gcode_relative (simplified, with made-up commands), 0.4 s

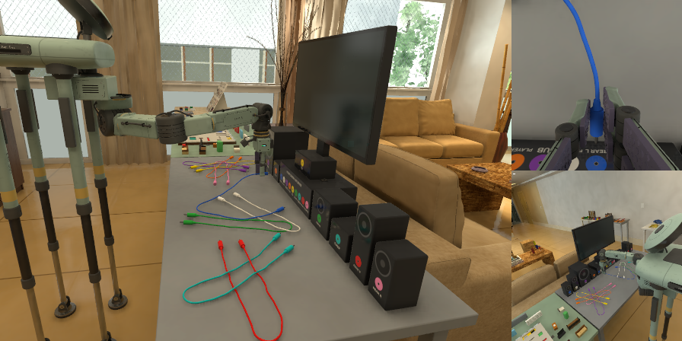R 799 -160 74, 4 0 -100, -2 100 0, 12. Base. Camera 482 -1355 487, 23 92 -32, 97 -23 4

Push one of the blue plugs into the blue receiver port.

G91 G1 X29.9 Y2.7 Z-14.2 A0.1 B0.0 C-0.4 S0.1
